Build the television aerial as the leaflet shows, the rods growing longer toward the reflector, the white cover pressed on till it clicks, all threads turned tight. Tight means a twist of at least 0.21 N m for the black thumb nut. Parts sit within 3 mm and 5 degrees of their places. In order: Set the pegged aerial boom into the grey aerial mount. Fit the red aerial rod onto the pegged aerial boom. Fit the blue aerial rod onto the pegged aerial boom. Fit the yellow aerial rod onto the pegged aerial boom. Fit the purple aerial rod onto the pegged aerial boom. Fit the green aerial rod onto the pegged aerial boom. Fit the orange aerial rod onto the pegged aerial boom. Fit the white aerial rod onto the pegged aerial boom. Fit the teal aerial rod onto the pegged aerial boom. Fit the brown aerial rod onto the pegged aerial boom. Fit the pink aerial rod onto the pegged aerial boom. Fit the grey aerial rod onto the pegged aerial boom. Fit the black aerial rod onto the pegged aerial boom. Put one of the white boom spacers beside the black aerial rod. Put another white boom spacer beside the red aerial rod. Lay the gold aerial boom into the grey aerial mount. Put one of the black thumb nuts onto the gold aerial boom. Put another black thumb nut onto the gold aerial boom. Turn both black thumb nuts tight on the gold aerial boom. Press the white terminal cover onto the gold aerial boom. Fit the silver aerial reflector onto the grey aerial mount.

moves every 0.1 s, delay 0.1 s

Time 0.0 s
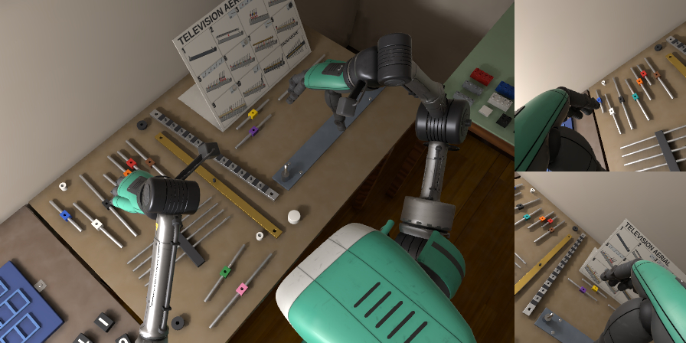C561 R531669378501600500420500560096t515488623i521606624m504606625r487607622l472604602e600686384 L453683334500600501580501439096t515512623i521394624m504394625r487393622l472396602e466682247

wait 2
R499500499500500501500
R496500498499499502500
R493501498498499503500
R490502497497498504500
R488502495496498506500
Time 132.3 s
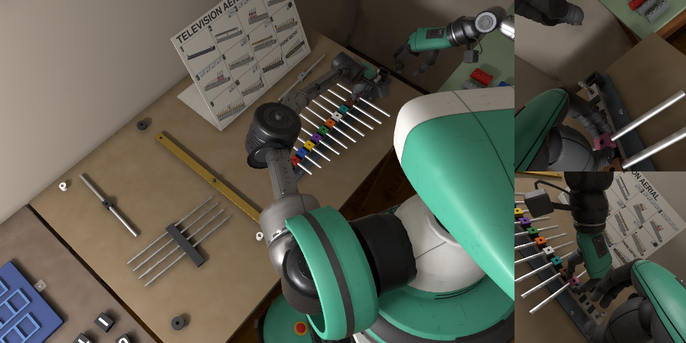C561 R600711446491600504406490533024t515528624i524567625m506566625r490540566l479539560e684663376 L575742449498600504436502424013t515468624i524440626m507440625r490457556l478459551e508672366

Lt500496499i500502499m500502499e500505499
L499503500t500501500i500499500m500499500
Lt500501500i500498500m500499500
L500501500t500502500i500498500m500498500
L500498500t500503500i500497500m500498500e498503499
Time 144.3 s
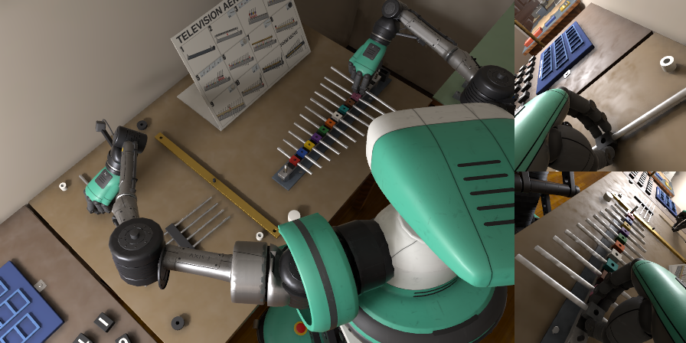C561 R578741456497600498438497422015t516531625i523562626m506560625r490543556l478542551e634692408 L402754369492599494570510570016t515468625i524437626m507437626r490460566l479461559e448686312

R501500500t500498500i500503500m500505501 Lt501489497i499505498m499505497r500500498l500500498
R500496500t500498499i500503500m500506501 L502495501t502482494i498507497m499507496r500500497l501500497
R500493499m500506502 L506485502
R500488499t500499500m500506502 L514474506t502482494i499509497m500508497r500500497l501499497e499491500
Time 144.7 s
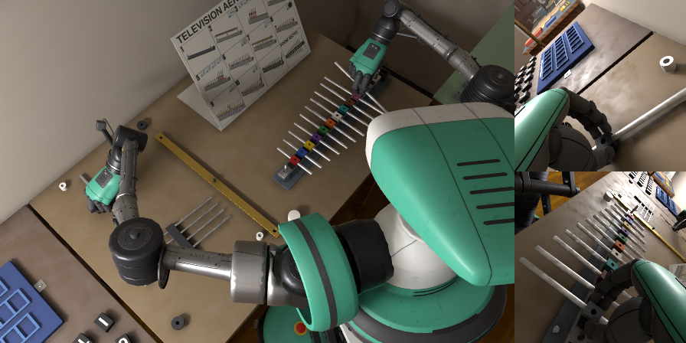C561 R578741456498600498437497422020t515529624i523565625m506562624r490543556l478542551e634692408 L402754369492599494570510570014t515468624i524439626m506439625r490460564l479461558e448686311

R501485500m500502501r500499502l500499501 L525466509r500500497e500487499
R505483502r500498504l500499504 L539467514500501500500l500500498
R513482505m500499499r500499503l500499503 L552476518499504500500r500500497l500500498
R525484509500507500500r500499506l501499505 L561488520499511500500
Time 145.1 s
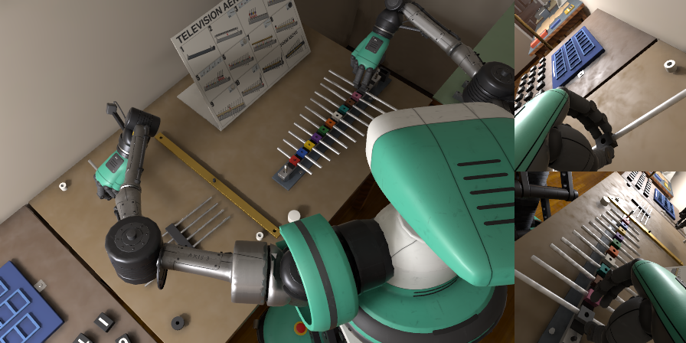C561 R579735456498600498438497422024t515527624i524566626m506567626r490541558l478540553e634690408 L414741373491599494571510570013t515467624i524439625m507439625r490460561l479460554e448681311

R536484515500518501500m500499500l500500503 L564494520499519500500r500499497l500499498
R543487517499529501500r500500504l500500503e544495490 L565497520499526499500e501497506
R544490516499535501500r500500502l500500502 L566498520499530499500e502494510
R542493514499538502500r500500502 L565499520500533499500r499499499l500499499
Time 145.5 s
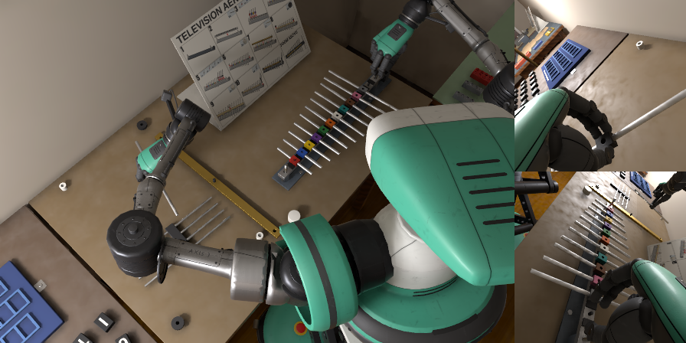C561 R593729462496600498418496443024t515527624i524566626m506566625r490541564l478540557e645687406 L439738382489599496588511547013t515467624i524439625m507439625r491459558l479459552e448681314

R539493514500539502500 L564499520500535499500
R539495514500539502500r500500502l501500501 L563500520499536499500
R539495515501539502500 L561498521500537500500r500499499l500500499e505496517
R542495516501537502500 L559498521500537499500e505494516
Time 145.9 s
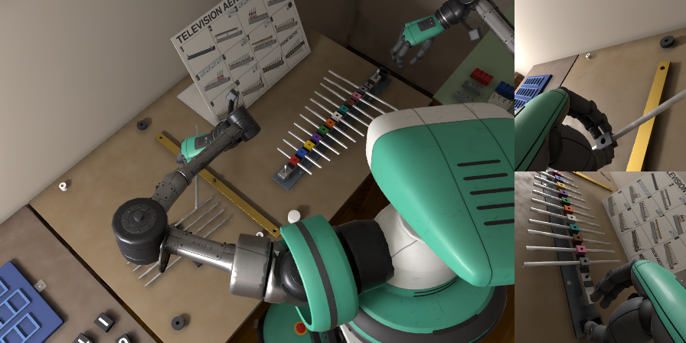C561 R609726468493600501400493494024t515527624i524566626m506566626r490541566l479540559e665687397 L465738390488599501599512500013t515467624i524439625m507439625r490459557l478458551e450680319

R543494516501533501500l500499501 L557498521500538499500e506494516
R539494515501523501500 L555499522500538499500e507496517
R531495512500511501500 L553499524500537499500e507497517
R520497508500503500500 L552499525500537499500e507497516
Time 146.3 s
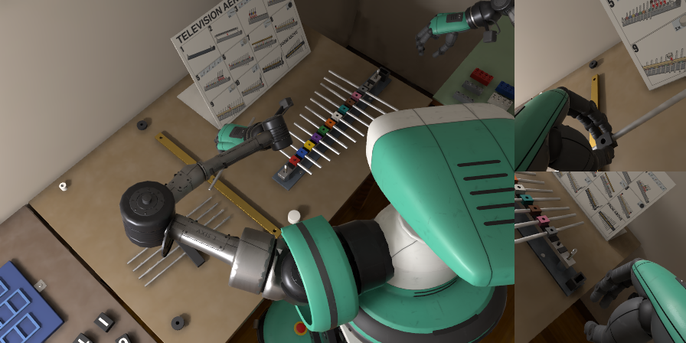C561 R624724474491600504405490531024t515527624i524566626m506566626r490541566l479539560e676686388 L485737398489599506589512456013t515467624i524439625m507439625r490458556l478458551e452677326

L552499526500538499500e508496516
L551499527500538499500e507497515
L551498528500537499500e509498517
L551497530501537499500e512498519
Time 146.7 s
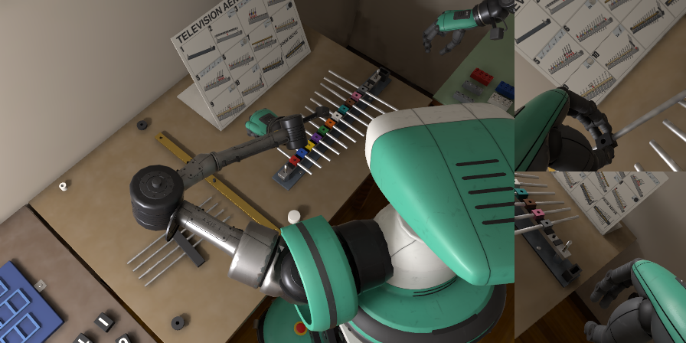C561 R629724476491600505406490534024t515527624i524566626m506566626r490541566l479539560e676686388 L507737409493599509554511417013t515467624i524439625m507439625r490458556l478458551e455676333

L552498532501537499500e512498520
L552499534501538499500e516499523
L553499536500537499500e520500527
L553497539500536499500e525499530
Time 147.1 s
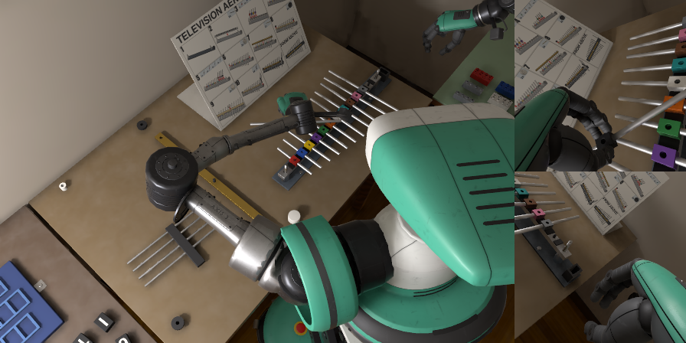C561 R629724476492600505406491534024t515527624i524566626m506566626r490541566l479539560e676686388 L531736423499599511499511401013t515467624i524439625m507439625r490458556l478458551e461675343

L554498539500535498500e531501533
L554497540501533498500e536502533
R501499500 L554497541501530498500
L554496541501525499500
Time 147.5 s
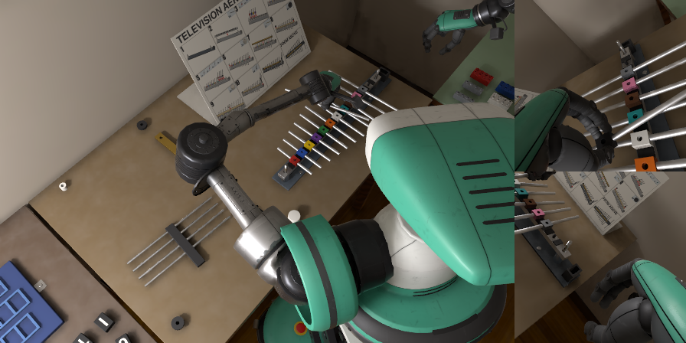C561 R629724476492600505406491534024t515527624i524566626m506566626r490541566l479539560e676686388 L553736438504600509453510412013t515467624i524439625m507439625r490458556l478458551e474675356

L554497541501519498500
L552500538501511498500
L548504534501505499500
L539507526
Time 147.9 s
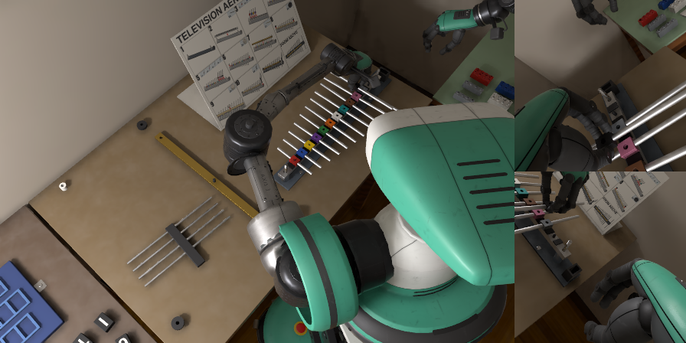C561 R630724476492600505406491534024t515527624i524566626m506566626r490541566l479539560e676686388 L572735452507599507434510425013t515467624i524439625m507439625r490458556l478458551e496682369

L527510517
L514509510
L505505505
hold
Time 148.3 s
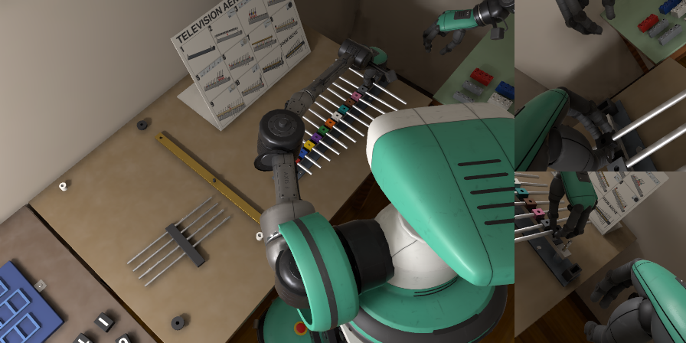C561 R630724476492600505406490534024t515527624i524566626m506566626r490541566l479539560e676686388 L585739460507599508433511426013t515467624i524439625m507439625r490458556l478458551e513687373

hold
L499500500501499500500
hold
hold
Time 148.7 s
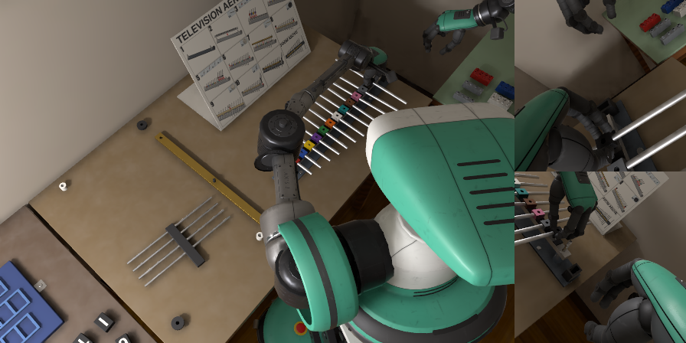C561 R630724476492600505406490534024t515527624i524566626m506566626r490541566l479539560e676686388 L585739460507599508434511426013t515467624i524439625m507439625r490458556l478458551e513687373

L500502500499500499500
L499505500498500498500
L499507500
L499506501
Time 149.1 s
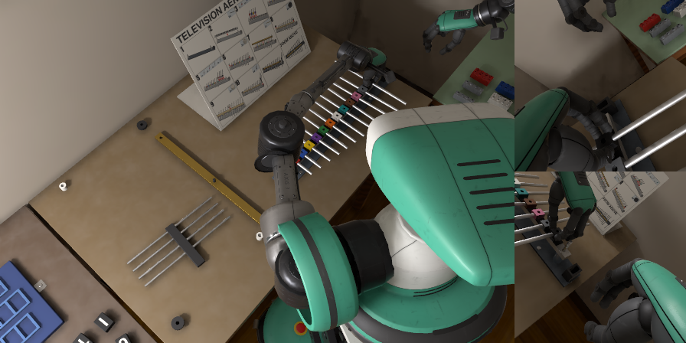C561 R630724476492600505406490534024t515527624i524566626m506566626r490541566l479539560e676686388 L585740460509599508434511426013t515467624i524439625m507439625r490458556l478458551e513688373

hold
hold
hold
Rt500497500i500502500m500503500 L500501500499500500500t501487496i498506498m499506498r500499500
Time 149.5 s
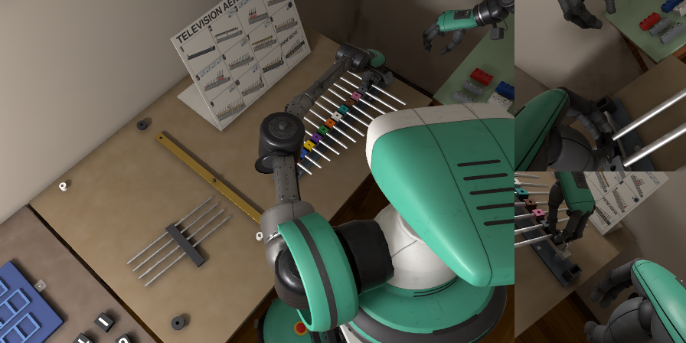C561 R630724476492600505406490534024t515527624i524566626m506566626r490541566l479539560e676686388 L584742461509599507434511425013t515467624i524439625m507439625r490458556l478458551e514689373

R500499500i500503500 Lt500496499i499502499m500502499
R500498500 Lt500501500i500499500m500499500r500501500
R499498499 Lt500501500i501499500r500501500
R493501491 Lt500502500i501498500m500498500
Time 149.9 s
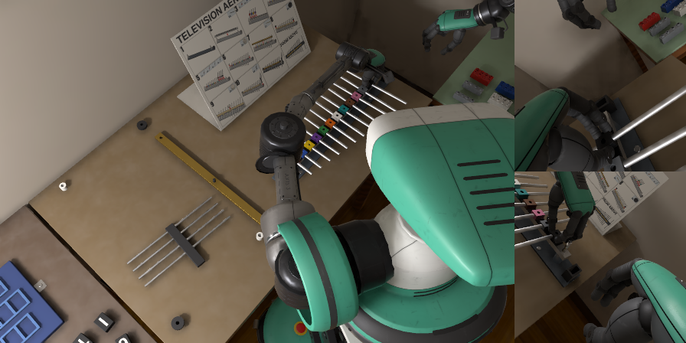C561 R630723476491600505406490534029t515525624i524569626m506569626r490541566l479539560e676686388 L584742461509599506434511425015t515468624i524438625m507438626r490458556l478458551e514689373

R486504481 Lt500503500i500498500m500497500
R478506467 L500500499t500506500i500495500m500494500r500500501l500501501
R470505457 L500499499t499508501m500493500r500502503
R464506449500496500500 L500497499t499509501i499498500r500501506l500501504
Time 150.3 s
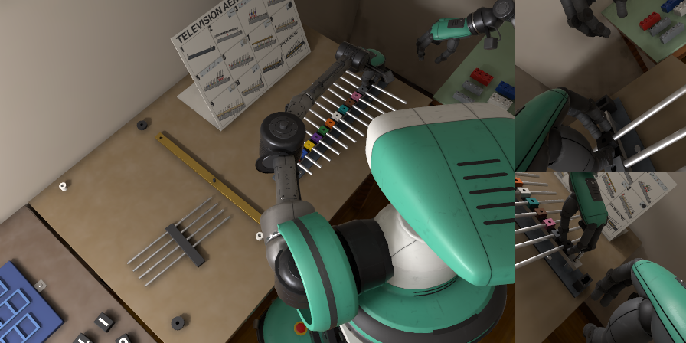C561 R623725467492600505406491534029t515525624i524569626m506569626r490541566l479539560e681686384 L584742461509599506434511425019t516469624i524434625m506435625r490458557l478459551e514689373

R461506445500492500500 L500495499t499509501m500496500
R460507443499487500500 L500492499t499510501m500497500r500500503l501501506
R460506443499484500500 L500490499r500500502
R460506444499481500500 L500487499t500509501r500500502l501501504
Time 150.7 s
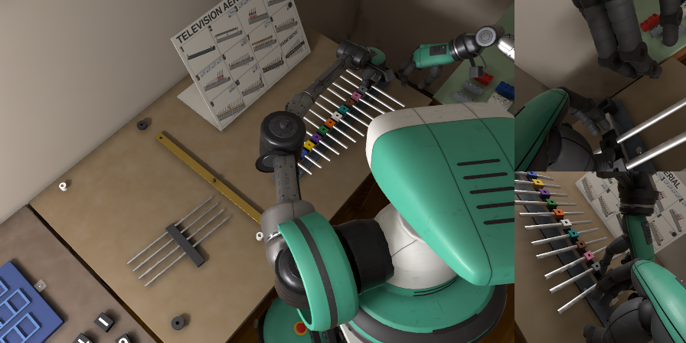C561 R607728445492600504403491522029t515524624i524569626m506569626r490541566l479539560e687685375 L585740461509599506434511425025t515472624i523433625m506431625r490460562l478460557e514688373

R461506444499479500500 L499485499t500507501r500500502
R460507444499477500500e494502509 L492484497t500501500m500502500r500500502
R460507445499476499500e491502514 L482484494t500496500r500500502
R459506446500476499500e487503519 L467483489t500494500
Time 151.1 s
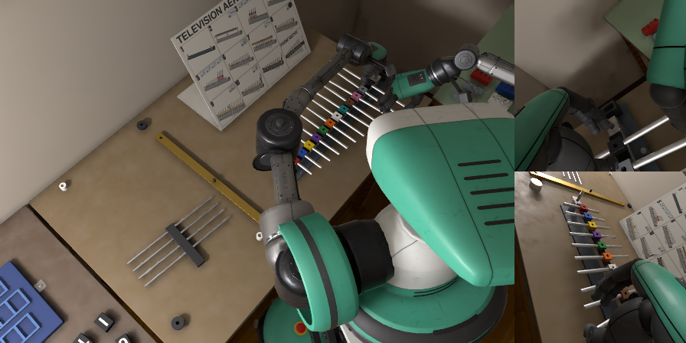C561 R591731422492600501401492492029t515524624i524569626m506569626r490541566l479539560e686686376 L583734460509599506434511425032t515479625i523433625m506431625r490460565l479461559e512686373

R458507446500475499500 L455483485500499500500m500501500
R455507449500474500500 L444485482
R451507452499474500500 L439487480500498500500
R448507456499475500500e452511541 L437489479499498501500e448494473
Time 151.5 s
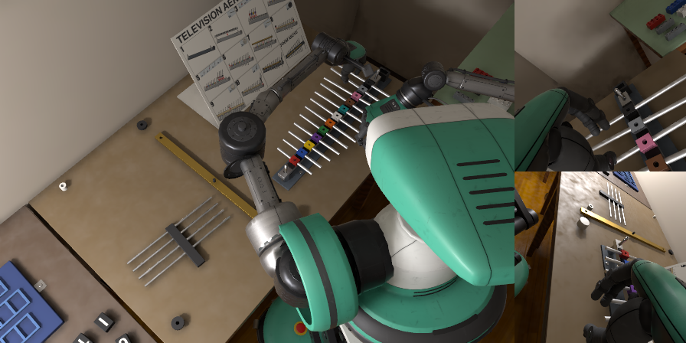C561 R574734401494600499409494458029t515524624i524569626m506569626r490541566l479539560e679688386 L564728454509599507435511425026t515474625i523433625m506432625r490460566l479461559e493682368

R446507459500475500500e442510540 L437489478499497501500e452493470
R445507460501475500500e435510536 L437489478499497501500e456494467
R445507460501476500500e429511530 L437490478499497500500e459497465
R444507460500478500500e425509523 L437490478499497500500e464499464
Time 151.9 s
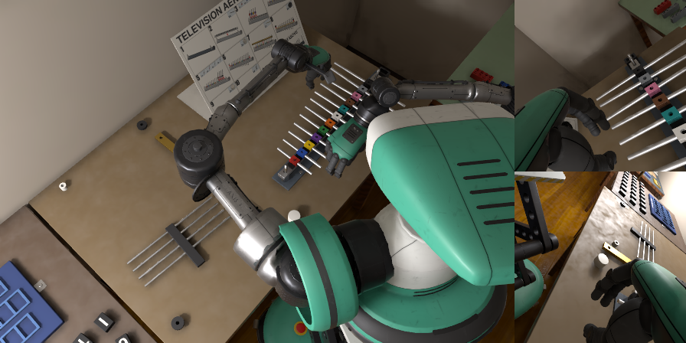C561 R552737383496600498430495429029t515524624i524569626m506569626r490541566l479539560e656692401 L539723445507599508439511422026t515474625i523433625m506432625r490460566l479461559e473680356

R444507461500479500500e423508515 L436490479499497501500e468500463
R444507461501480500500e422507506 L436489479499497501500e472499463
R445508460501481501500e423507497 L437489479499497501500e476500463
R444507460500484501500e426506489 L437489478499497501500e479500463
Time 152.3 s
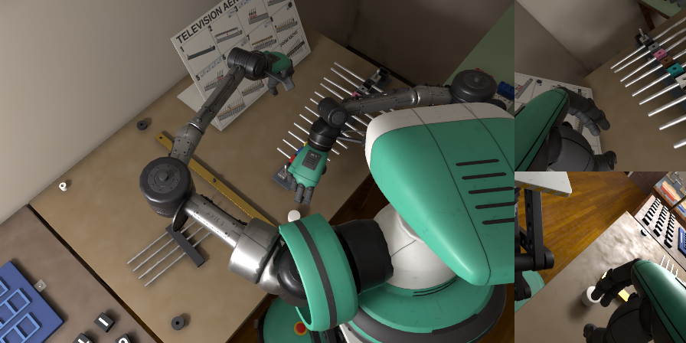C561 R532740369498600497450497413029t515524624i524569626m506569626r490541566l479539560e625696408 L516720437506599508442510419026t515474625i523433625m506432625r490460566l479461559e459680341

R445508460500488501500e431505482 L437489478499497501500e482500464
R450510463500493501500e441505479 L437489479e485500466
R457512467e453505478 L438489480500498501500
R469513475 L443490481
